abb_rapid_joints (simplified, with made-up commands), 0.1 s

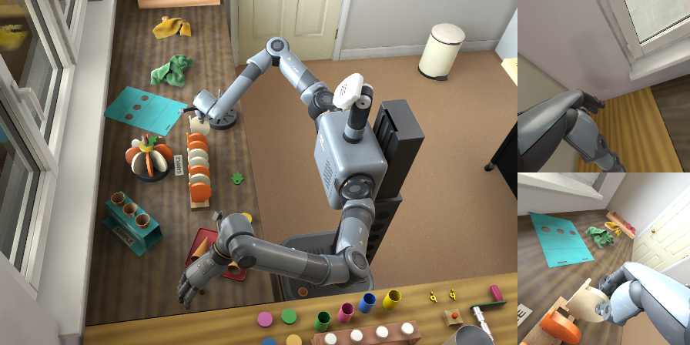R joints 94 85 -101 113 75 -96 135, 549 -405 183, 1 1 -100, 0 -100 -1, 4, tips 17 37 123, 24 58 125, 6 57 124, -13 41 58. L joints 77 87 -40 70 -106 90 -156, 604 452 425, 0 0 -100, -91 -42 0, 96, tips 17 13 122, 29 -106 123, 6 -107 125, -18 -107 121. Torso joints 613. Base. Camera 567 969 1541, -12 -61 -78, -99 16 3
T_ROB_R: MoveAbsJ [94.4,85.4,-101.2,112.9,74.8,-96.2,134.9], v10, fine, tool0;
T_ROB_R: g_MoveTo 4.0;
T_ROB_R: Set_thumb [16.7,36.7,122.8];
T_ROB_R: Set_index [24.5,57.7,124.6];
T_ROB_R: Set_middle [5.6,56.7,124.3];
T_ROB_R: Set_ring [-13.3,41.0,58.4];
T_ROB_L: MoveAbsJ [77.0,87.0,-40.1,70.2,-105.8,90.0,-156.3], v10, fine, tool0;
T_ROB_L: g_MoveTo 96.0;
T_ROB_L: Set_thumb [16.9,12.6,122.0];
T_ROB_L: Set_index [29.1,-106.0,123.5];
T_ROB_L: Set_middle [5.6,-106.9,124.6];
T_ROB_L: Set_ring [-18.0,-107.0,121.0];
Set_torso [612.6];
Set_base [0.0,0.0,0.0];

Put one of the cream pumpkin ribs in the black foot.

T_ROB_R: MoveAbsJ [98.3,96.1,-101.9,123.8,73.7,-97.6,131.0], v500, fine, tool0;
T_ROB_R: g_MoveTo 0.0;
T_ROB_R: Set_thumb [21.9,69.6,105.6];
T_ROB_R: Set_index [22.9,39.0,116.4];
T_ROB_R: Set_middle [5.6,40.0,115.4];
T_ROB_R: Set_ring [-13.3,41.8,57.1];
T_ROB_L: MoveAbsJ [77.0,87.0,-40.0,70.3,-105.8,90.1,-156.3], v10, fine, tool0;
